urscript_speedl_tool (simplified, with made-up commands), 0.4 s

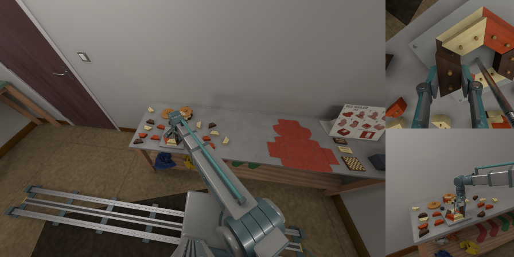R -113 825 541, 0 100 0, -79 0 61, 32. Base. Camera 899, 0 80 60, 100 0 0

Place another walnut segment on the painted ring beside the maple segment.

speedl(in_tool([-0.002, 0.010, 0.065, 0.00, 0.00, 0.00]), a=5)
rq_move(253)
set_base([0.000, 0.000, 0.000])
